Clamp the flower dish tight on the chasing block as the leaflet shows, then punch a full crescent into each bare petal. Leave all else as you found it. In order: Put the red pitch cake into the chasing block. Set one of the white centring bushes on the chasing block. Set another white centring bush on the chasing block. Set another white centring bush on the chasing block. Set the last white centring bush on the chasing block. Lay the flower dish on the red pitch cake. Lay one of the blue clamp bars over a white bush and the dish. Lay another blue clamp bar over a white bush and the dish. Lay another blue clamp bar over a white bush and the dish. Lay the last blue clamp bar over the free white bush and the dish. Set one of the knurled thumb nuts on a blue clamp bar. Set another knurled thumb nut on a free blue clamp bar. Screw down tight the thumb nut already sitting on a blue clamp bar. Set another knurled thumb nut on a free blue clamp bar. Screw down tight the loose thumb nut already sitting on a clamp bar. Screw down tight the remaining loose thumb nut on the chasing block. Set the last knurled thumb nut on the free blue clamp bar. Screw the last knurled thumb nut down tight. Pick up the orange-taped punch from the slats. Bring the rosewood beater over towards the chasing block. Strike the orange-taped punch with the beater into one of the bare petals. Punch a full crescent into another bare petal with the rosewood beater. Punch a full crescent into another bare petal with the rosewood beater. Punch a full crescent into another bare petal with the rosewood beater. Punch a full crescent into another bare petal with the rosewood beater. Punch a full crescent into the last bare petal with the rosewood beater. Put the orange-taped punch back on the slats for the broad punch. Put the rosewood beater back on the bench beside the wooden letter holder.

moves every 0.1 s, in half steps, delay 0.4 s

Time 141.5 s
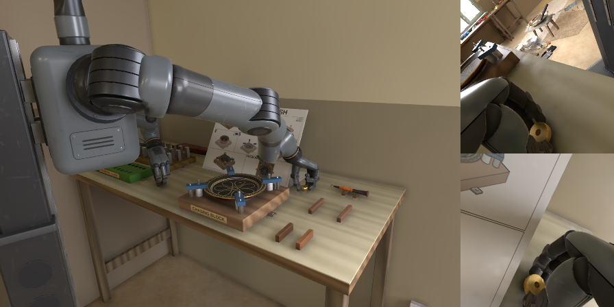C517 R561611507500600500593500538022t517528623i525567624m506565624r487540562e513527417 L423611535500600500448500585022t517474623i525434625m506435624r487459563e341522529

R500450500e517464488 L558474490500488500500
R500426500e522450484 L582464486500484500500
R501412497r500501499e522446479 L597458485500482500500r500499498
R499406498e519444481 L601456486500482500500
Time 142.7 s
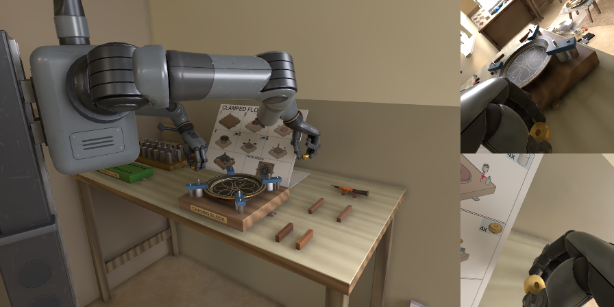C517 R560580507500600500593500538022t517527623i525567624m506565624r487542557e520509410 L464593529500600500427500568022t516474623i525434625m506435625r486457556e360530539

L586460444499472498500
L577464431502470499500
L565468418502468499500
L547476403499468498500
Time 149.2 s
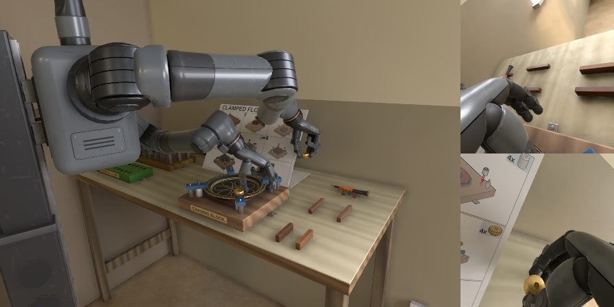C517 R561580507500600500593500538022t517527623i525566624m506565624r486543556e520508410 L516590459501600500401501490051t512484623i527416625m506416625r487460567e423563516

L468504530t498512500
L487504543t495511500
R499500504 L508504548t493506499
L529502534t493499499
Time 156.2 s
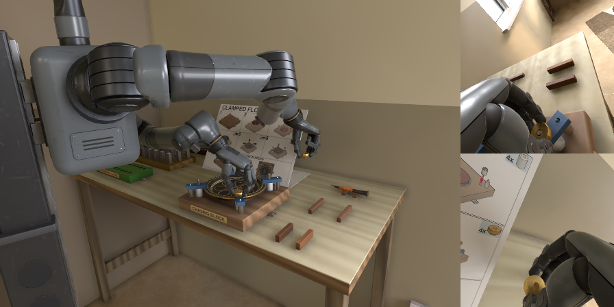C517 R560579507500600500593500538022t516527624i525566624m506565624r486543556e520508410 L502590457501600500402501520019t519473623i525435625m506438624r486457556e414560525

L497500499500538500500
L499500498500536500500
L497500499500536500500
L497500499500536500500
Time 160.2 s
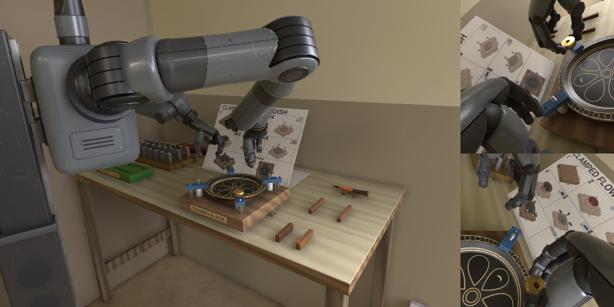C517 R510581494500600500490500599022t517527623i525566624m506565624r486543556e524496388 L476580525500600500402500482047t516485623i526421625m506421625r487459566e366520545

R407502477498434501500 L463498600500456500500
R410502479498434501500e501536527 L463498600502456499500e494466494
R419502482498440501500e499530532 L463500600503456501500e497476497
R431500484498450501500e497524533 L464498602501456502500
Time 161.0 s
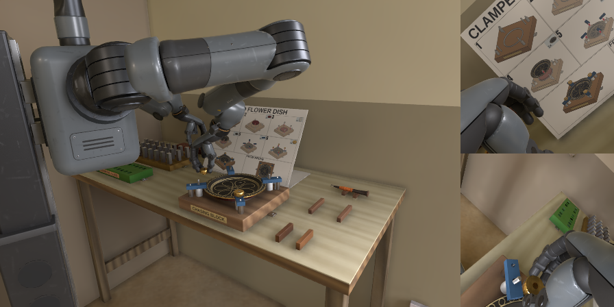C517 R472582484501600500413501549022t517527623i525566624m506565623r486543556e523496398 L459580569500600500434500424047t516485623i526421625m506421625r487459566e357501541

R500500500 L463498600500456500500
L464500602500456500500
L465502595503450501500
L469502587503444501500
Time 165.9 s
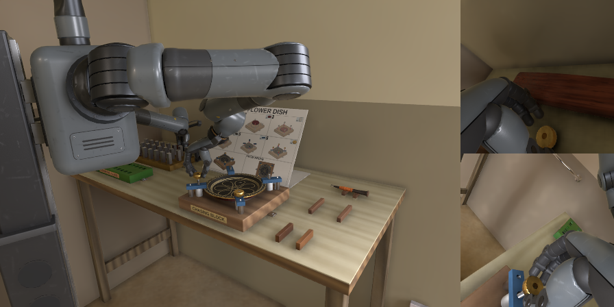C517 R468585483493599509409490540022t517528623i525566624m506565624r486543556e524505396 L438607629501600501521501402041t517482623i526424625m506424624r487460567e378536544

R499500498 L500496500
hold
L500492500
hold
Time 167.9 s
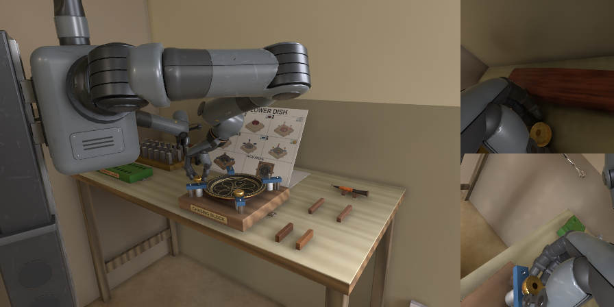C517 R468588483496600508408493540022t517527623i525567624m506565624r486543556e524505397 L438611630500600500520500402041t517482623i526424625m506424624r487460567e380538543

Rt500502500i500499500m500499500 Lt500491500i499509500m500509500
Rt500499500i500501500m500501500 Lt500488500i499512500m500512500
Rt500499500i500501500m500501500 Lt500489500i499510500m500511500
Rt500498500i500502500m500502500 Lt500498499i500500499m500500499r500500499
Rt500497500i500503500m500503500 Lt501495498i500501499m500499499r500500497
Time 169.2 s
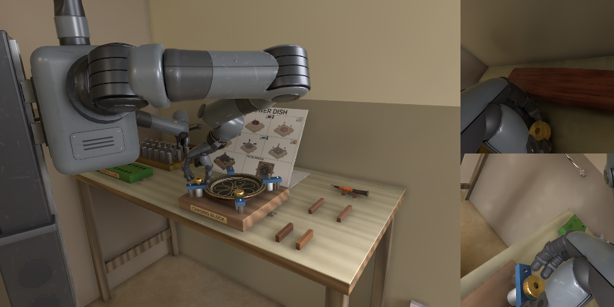C517 R468589483496600509408493540048t517515624i527580625m506579624r487542560e524506397 L438611630500600500520500402022t517472623i525432625m506433624r487460563e380538543

hold
hold
R486504532490498495500 Lm500505498r500499499
R472508561482498491500e478494595
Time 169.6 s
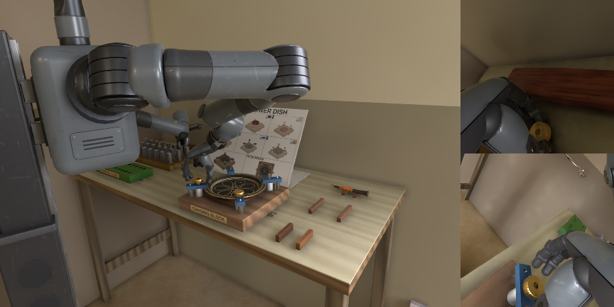C517 R468589483496600509408493540057t517510623i527583625m506583624r487541566e524506397 L438611630500600500520500402022t517473623i525434624m506435624r487459559e380538543

R471506544487500492500
R479502505
R491498474 L499498498
R498500458
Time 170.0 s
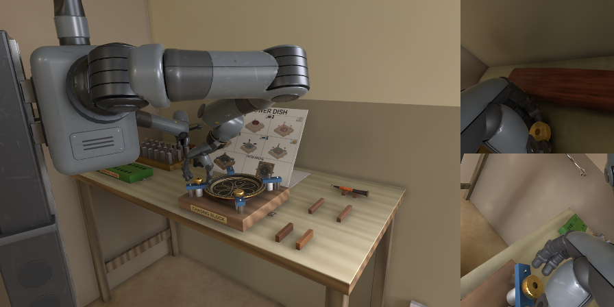C517 R468590485497600506408495539057t517510623i527583625m506583624r487541567e523506401 L439610629500600500520500402022t516472623i525434624m506434624r487458557e380538543

R486500460
R470500470t505504501
R459498491t505506501
R459496510t503509500
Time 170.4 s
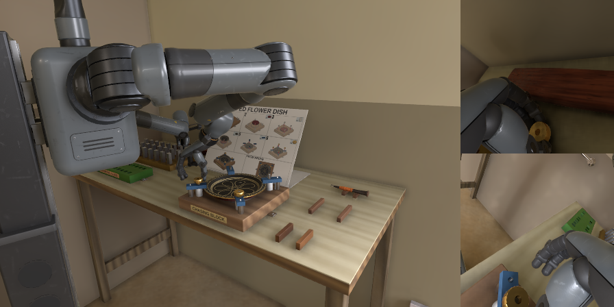C517 R463591489501600500408501539058t513509623i527583625m506583624r487541567e520504409 L438611630500600500520500402022t516473623i525434624m506435624r486458557e379538543

R472498529t500511500
R490498539t497510500e490510531
R514500540t494506500e495510521
R531502529t494501500e498514505
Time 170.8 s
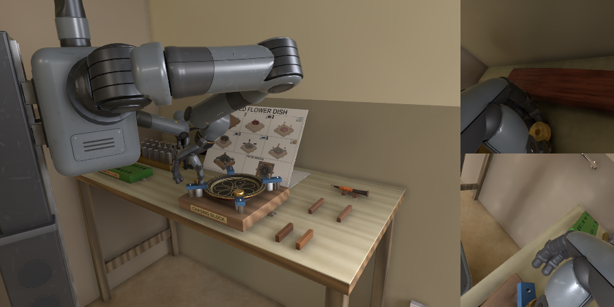C517 R459591483501600500408501540064t519503624i527583625m506583624r487541567e521502407 L439611629500600500520500402022t516473623i525434624m506435624r486458557e380538543

R541504509t494496500e506510487
R540504488t496493500
R529502469t498490500
R511502458t501489500 L503498497
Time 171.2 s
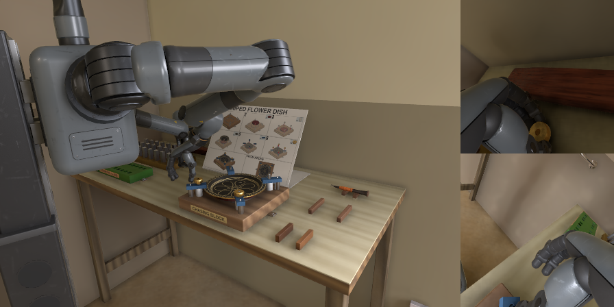C517 R456590489501600500408501540049t521518624i527583625m506583624r487541567e519503413 L438611630500600500520500402022t516473623i525434624m506435624r486458557e380538543

R489502457t505491500
R472500468t507496501
R460498489t508502501 L496500499
R459498510t506505501
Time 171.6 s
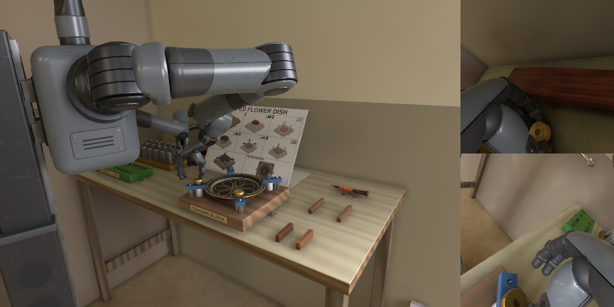C517 R463590489501600500408501539051t511516623i527583625m506583624r487541567e520504410 L438611630500600500520500402022t516473623i525434624m506435624r486458557e380538543

R469498528t503509501e488500534 Lt503488497m500504499r500499500
R489498540t499511500e488506534 L499500503
R512500540t496509500e495512521 L499500503
R533502533t491504500e499514504
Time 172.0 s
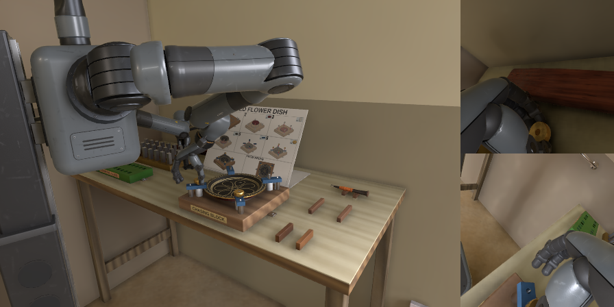C517 R459591483501600500408501540066t517501623i527583625m506583624r487541567e521503407 L439611629500600500520500402022t516473623i525434624m506435624r486458557e380538543

R544502510t492498500 L504500501
R545504489t492493500
R531504468t496489500
R513502457t499488500 L503498497
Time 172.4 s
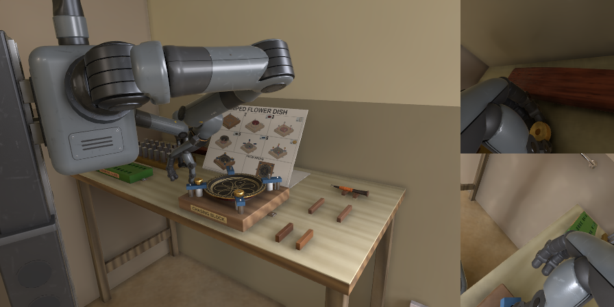C517 R455590489500600500408501540052t524515623i527583625m506583624r487541567e519503413 L438611629501600500520500402022t517473623i525434624m506435624r486457557e380538543

R489502457t504490500
R470500468t507496501
R460498489t507501501e497488510 L496500499
R459498510t506505501e491494529
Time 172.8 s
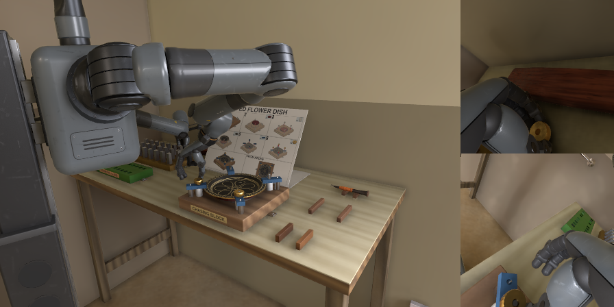C517 R463590490501600500408501539051t511516623i527583625m506583624r487541567e520505410 L438611630500600500520500402022t517473623i525434624m506435624r486457557e380538543

R469498528t503509501e488500534
R487498541t499511500e489510529 L496502501
R511498543t496510500e494514519
R533502533t494505500e498518505 L501500502
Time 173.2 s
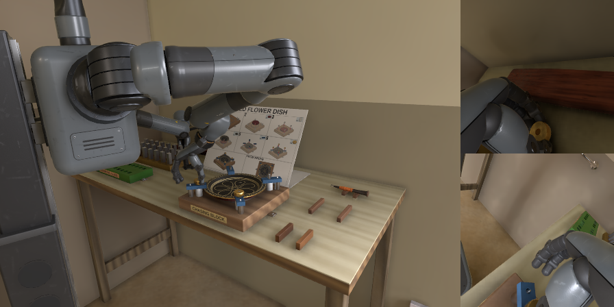C517 R459591483501600500408501540067t516500623i527583625m506583624r487541567e521503407 L439611629500600500520500402022t517473623i525434624m506435624r486457557e380538543

R544502510t492499500e504512488 L506500500
R545504489t492495500e512504473
R534504471t492489500e512496468
R519504457t495482501 L504498499t500488497
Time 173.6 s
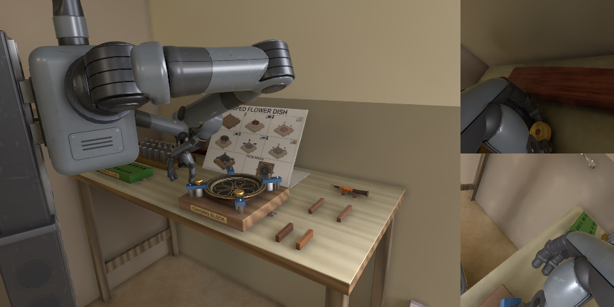C517 R455590489501600500408501540053t524514623i527583625m506583624r487541567e519504413 L438611629500600500520500402022t517473623i525434624m506435624r486457557e379538543

R501504455t500475502
R487506458t505470502 L505498496
R475508471496502501500t511467502
R471510483t516467501
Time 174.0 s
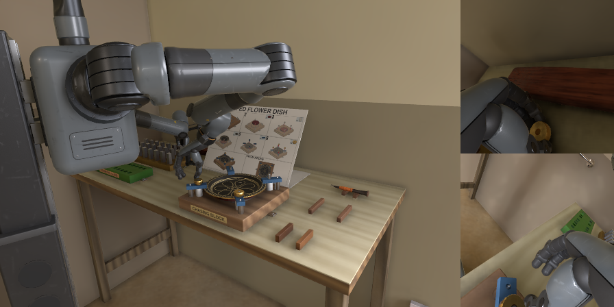C517 R461590490500600501408500539038t513529621i527583625m506583624r487541567e520504410 L438611630501600500520500402022t517473623i525434624m506435624r486457557e379538543

R477510500t521470501
R489510517t525476500
R510510524t526483500 L499498496
R533512522t522489499e496518508 L497498497
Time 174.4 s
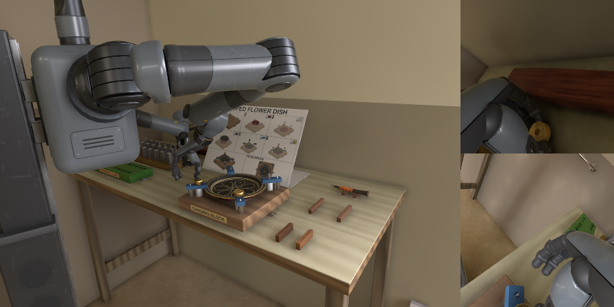C517 R458589487501600502407500538047t500520621i527583625m506583624r487541567e521503409 L438611630500600500520500402022t516472623i525434624m506434624r486457557e380538543

R558512507t517493499e505516485
R572512483t504492500i500497500m500497500e516510461
R559508450t496504501i500495500m500492500e523498439
R529500433t491515501m500495500 L502498499
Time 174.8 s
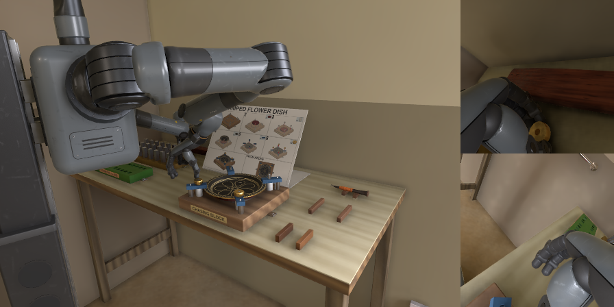C517 R455589492501600501407501538066t513501622i527583625m506583624r487541567e519505414 L439611630500600500520500402022t516472623i525434624m506434624r486457557e380538543

R507498453i500495500m500495500 L498500501t503488497
R500500483t497512500i500495500m500496500
Rt499511500i500495500 L496500501
Rt500507500i500496500m500496500r500500499
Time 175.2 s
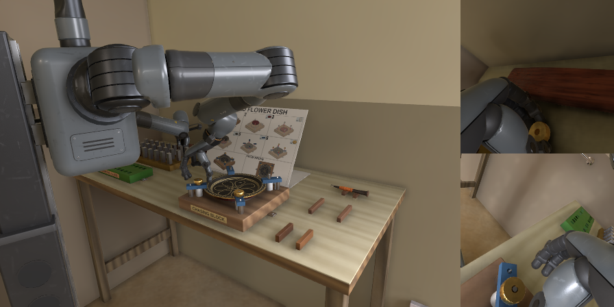C517 R467591489500600500408500539067t523497623i527581625m506580624r487541567e521506408 L439611629500600500520500402022t516472623i525434624m506434624r486457557e379538543

Rt499500500i500498500m500499500r500499500
Rt500503500i499494500m500494500 L502498499
Rt500508500i499489500m500489500r500500501 L504500499
Rt500512500i500500499m500488500
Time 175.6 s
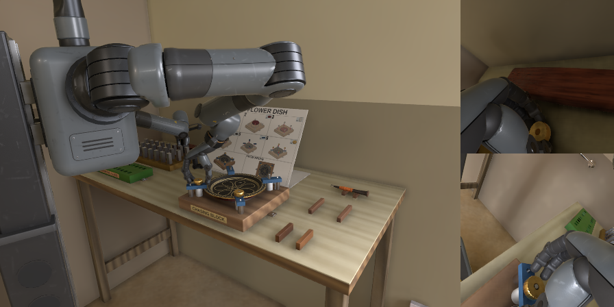C517 R468591483500600500408500540044t517515623i526575625m506574624r487541567e522505402 L438611630500600500520500402022t517473623i525434624m506434624r486457557e379538543

Rt500512500i500502499m500495500
Rt500503499i499494499m500499499
Rt502518495i499485498m500491496r500500498
Rt503531487i498476494m500482491r500500497
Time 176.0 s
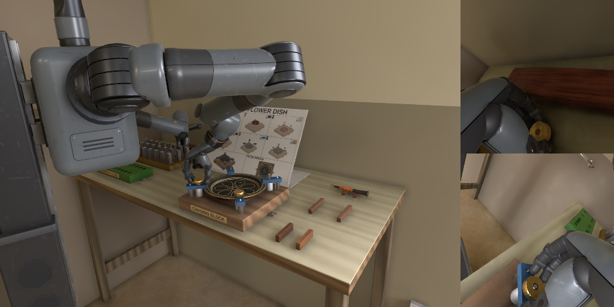C517 R468590483500600500408500540034t517520624i526571625m506568625r487540567e522505403 L438611630500600500520500402022t517473623i525434624m506434624r486457557e380538543

Rt504538483i498475491m500481490
R499500498t504534485i499482493m500483491r500500497
Rt504529490i499484495m500484494r500500497
Rt506532487i498481494m500483493r500500497
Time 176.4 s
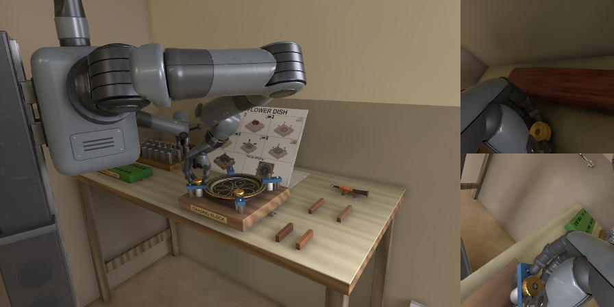C517 R468590484500600500408500540025t517525623i526570625m506564624r487540567e522505403 L438611630500600500520500402022t517473623i525434624m506434624r486457557e380538543

Rt506536484i498479493m500481491r500500497
Rt507538483i498479492m500480490r500500497
R501500496500502500500
R501500496500514500500r500501497
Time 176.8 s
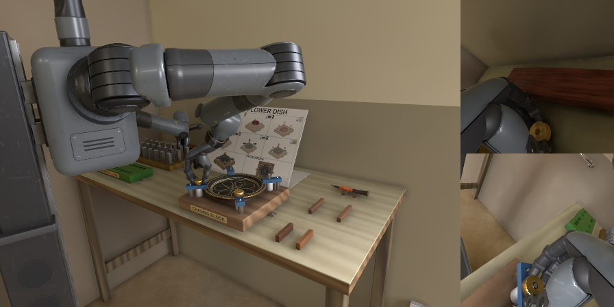C517 R468591484500600500408500540020t515527623i525565624m506562624r487540562e522505403 L438611630500600500520500402022t517473623i525434624m506434624r486457557e380538543

R502500495499530498500
R502500495499538498500
R502502495500540500500r500501499
R502502495500540500500
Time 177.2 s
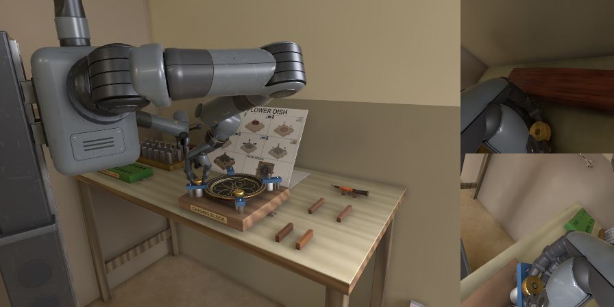C517 R468591484500600500409500541020t515527623i525565625m506562624r487540559e523505402 L438611630500600500520500402022t517473623i525434624m506435624r486457557e380538543

R503500497500538500500
R503500497500528500500
R503500497500520500500t511538483m500478489r500501500
R503500497500516500500
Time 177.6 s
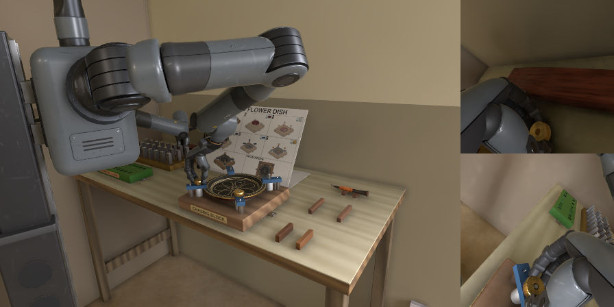C517 R468591483500600500423500564020t514527623i525564624m506563624r487542557e523499401 L438611630500600500520500402022t517473623i525434624m506435624r486457557e380538543

R503500497500516500500e504518482
R503500497500514500500
R499500498500494500500e498498505
Rt512538483e499488509
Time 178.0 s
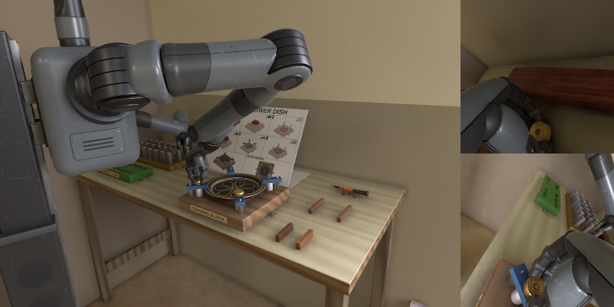C517 R468591483500600500436500577020t513527623i525564624m506563625r486543556e523500397 L438611630500600500520500402022t517473623i525434624m506435624r486457557e380538543

hold
hold
hold
R501500497500516500500
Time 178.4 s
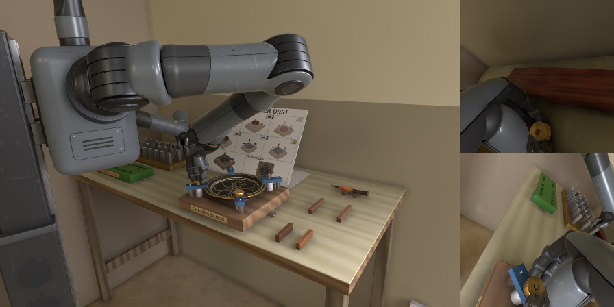C517 R468591483500600501437500577020t514527623i525564624m506563625r486543557e524502396 L438611630500600500520500402022t517473623i525434624m506435624r486457557e380538543

R501500497500530500500
R501500497500536500500
R503500497500538500500
R503500497500538500500t511539482
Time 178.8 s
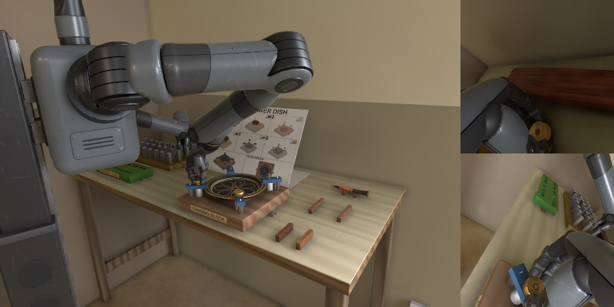C517 R468591483500600500437500578020t515527623i525564624m506563625r486543557e524501396 L438611630500600500520500402022t517473623i525434624m506435624r486457557e380538543

R503500497499538498500
R503500497499538498500
R504500499500538500500
R504500499500540500500e493538492
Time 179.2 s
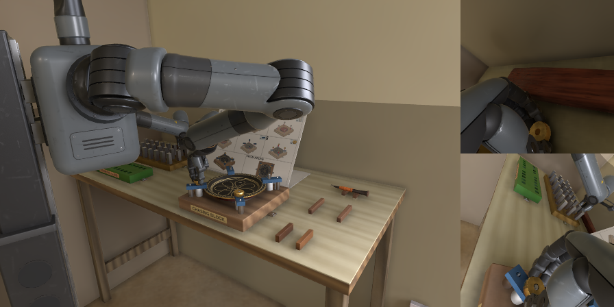C517 R468590484500600501459499591020t514527623i525564624m506563625r486543557e524513389 L438611630500600500520500402022t517473623i525434624m506435624r486457557e380538543

R504500499500538500500
R504498499500526500500t513539482i498481493m500477488
hold
hold
